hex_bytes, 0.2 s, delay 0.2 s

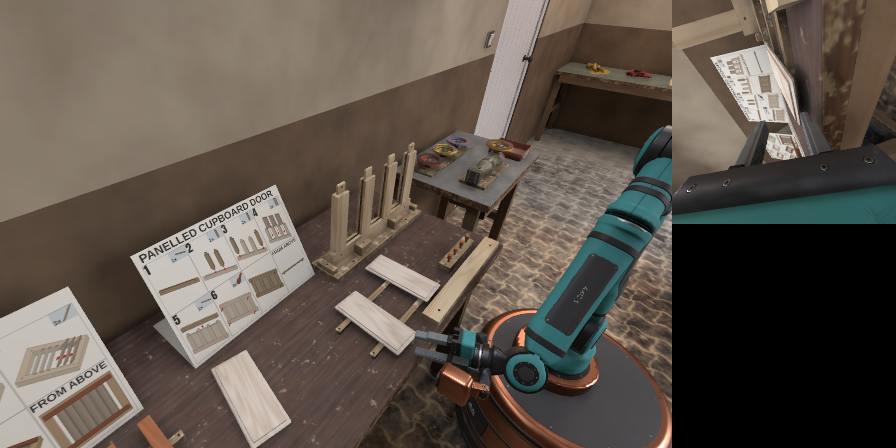R 225 728 534, -91 17 39, 13 98 -12, 46. Base. Camera 774, 2 58 82, 100 -3 0

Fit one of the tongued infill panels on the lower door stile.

80080080080080080095B800800800
